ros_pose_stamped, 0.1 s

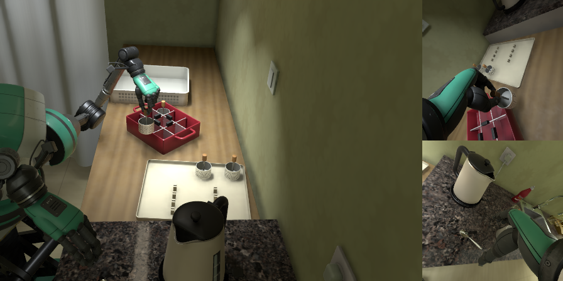R 500 -238 310, 0 0 -100, 100 0 0, 96, tips 15 -12 123, 21 106 124, 4 106 125, -13 107 122, -28 104 102. L 334 489 209, 2 0 -100, -91 41 -2, 5, tips 15 -33 124, 16 -61 125, 6 -45 63, -10 -42 56, -22 -41 51. Base. Camera 880 -678 960, -19 80 -56, 96 28 8
right_pose: {position: {x: 0.5000, y: -0.2383, z: 0.3105}, orientation: {x: -0.707, y: -0.707, z: 0.002, w: 0.001}}
right_gripper: {position: 0.0960}
right_thumb: {thumb_x: 0.0149, thumb_y: -0.0120, thumb_z: 0.1231}
right_index: {index_x: 0.0211, index_y: 0.1057, index_z: 0.1242}
right_middle: {middle_x: 0.0039, middle_y: 0.1063, middle_z: 0.1253}
right_ring: {ring_x: -0.0125, ring_y: 0.1067, ring_z: 0.1216}
right_little: {little_x: -0.0282, little_y: 0.1044, little_z: 0.1022}
left_pose: {position: {x: 0.3344, y: 0.4885, z: 0.2086}, orientation: {x: -0.545, y: 0.838, z: -0.007, w: 0.009}}
left_gripper: {position: 0.0049}
left_thumb: {thumb_x: 0.0151, thumb_y: -0.0329, thumb_z: 0.1242}
left_index: {index_x: 0.0156, index_y: -0.0606, index_z: 0.1252}
left_middle: {middle_x: 0.0061, middle_y: -0.0450, middle_z: 0.0627}
left_ring: {ring_x: -0.0099, ring_y: -0.0421, ring_z: 0.0563}
left_little: {little_x: -0.0216, little_y: -0.0413, little_z: 0.0513}
base: {forward: 0.0000, left: 0.0000, turn_left: 0.000}

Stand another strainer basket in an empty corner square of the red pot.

right_pose: {position: {x: 0.5001, y: -0.2384, z: 0.3101}, orientation: {x: -0.707, y: -0.707, z: 0.003, w: 0.000}}
left_pose: {position: {x: 0.3014, y: 0.5337, z: 0.2072}, orientation: {x: -0.564, y: 0.826, z: -0.002, w: 0.004}}
left_gripper: {position: 0.0000}
left_thumb: {thumb_x: 0.0160, thumb_y: -0.0457, thumb_z: 0.1204}
left_index: {index_x: 0.0174, index_y: -0.0488, index_z: 0.1214}
left_middle: {middle_x: 0.0060, middle_y: -0.0445, middle_z: 0.0634}
left_ring: {ring_x: -0.0102, ring_y: -0.0417, ring_z: 0.0565}
left_little: {little_x: -0.0210, little_y: -0.0406, little_z: 0.0513}
base: {forward: 0.0001, left: 0.0000, turn_left: 0.000}
